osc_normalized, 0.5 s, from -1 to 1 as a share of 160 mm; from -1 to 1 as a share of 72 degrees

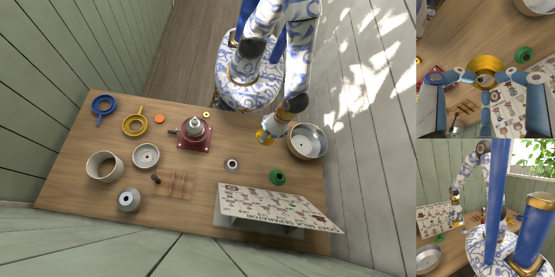R 363 135 215, 0 0 -100, 92 39 0, 36, tips 0 -27 133, 23 12 133, -22 13 132. Base. Camera 735 -108 942, -39 0 -92, -16 99 6

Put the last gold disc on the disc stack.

[0.124, -0.702, 0.132, 0.000, 0.000, 0.000, 0.70, 0.000, 0.000, 0.000, 0.000, 0.000, 0.000, 0.004, -0.006, -0.006, 0.000, 0.000, 0.000]
